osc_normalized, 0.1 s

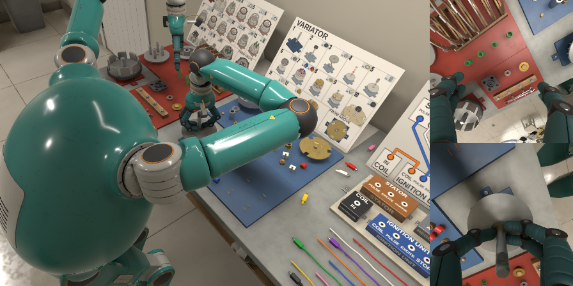R 335 -3 920, -3 1 -100, -91 40 3, 12, tips 0 -17 130, 12 12 131, -12 12 131. L 417 244 1030, -1 0 -100, -55 -83 0, 122, tips 0 70 146, 12 -69 147, -12 -69 147. Base. Camera -118 -645 1644, 44 55 -71, 80 -60 4

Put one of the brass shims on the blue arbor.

[0.001, -0.001, -0.003, -0.001, 0.001, 0.014, 1.00, 0.000, -0.008, 0.003, 0.000, 0.000, 0.000, 0.000, 0.011, 0.002, 0.044, -0.047, 0.000, 0.000, 0.000, 0.000, -0.90, 0.000, -0.012, -0.001, 0.000, 0.012, 0.000, 0.000, 0.006, 0.000, 0.000, 0.000, 0.000]
